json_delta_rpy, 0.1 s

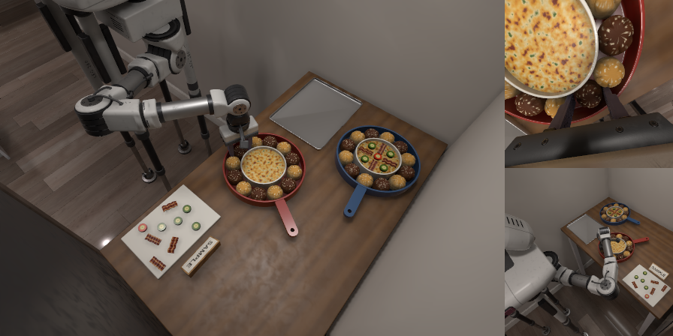R 615 -49 38, 1 -1 -100, -39 -92 0, 52. Camera 1032 -456 830, -36 40 -84, 75 66 0

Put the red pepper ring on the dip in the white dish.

{"arm": {"position": {"x": 0.1, "y": 0.1, "z": 3.5}}}
